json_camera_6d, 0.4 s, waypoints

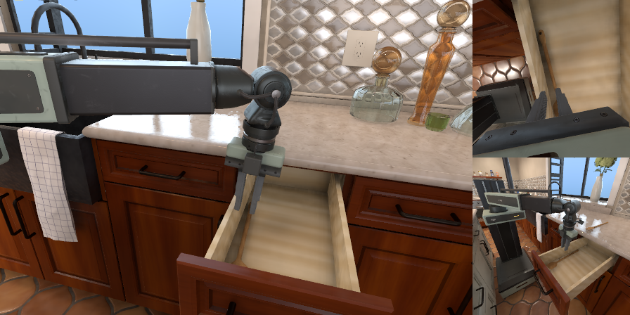R 21 103 604, -14 89 44, 97 22 -13, 22. Camera 1201, 4 -91 -42
{"arm": {"position": [0.021, 0.103, 0.604], "rotation": [0.211, -0.404, 0.890, 0.967, 0.220, -0.129], "gripper": 0.022}}

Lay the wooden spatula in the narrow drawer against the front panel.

{"arm": {"position": [0.018, 0.168, 0.633], "rotation": [0.211, -0.405, 0.890, 0.966, 0.226, -0.126], "gripper": 0.022}}
